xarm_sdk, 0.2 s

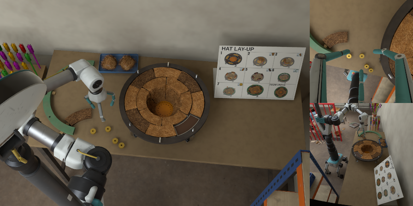R 193 -539 147, 0 0 -100, -100 6 0, 86, tips 0 -49 199, 43 25 199, -43 25 199. Base. Camera -336 156 1748, 17 -44 -88, -95 -31 -2
arm.set_servo_cartesian([193.3, -538.8, 146.8, 179.9, -0.1, -93.7])
arm.set_gripper_position(419)
arm.move_thumb(0.0, -49.0, 199.2)
arm.move_index(43.2, 25.0, 199.1)
arm.move_middle(-42.8, 24.7, 199.5)
base.move(0.0, 0.0, 0.0)

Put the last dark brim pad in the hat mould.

arm.set_servo_cartesian([231.1, -537.5, 135.5, 180.3, 0.0, -65.7])
arm.set_gripper_position(418)
arm.move_thumb(0.0, -49.3, 199.2)
arm.move_index(43.5, 25.2, 199.1)
arm.move_middle(-42.9, 24.5, 199.0)
base.move(0.1, 0.0, 0.0)
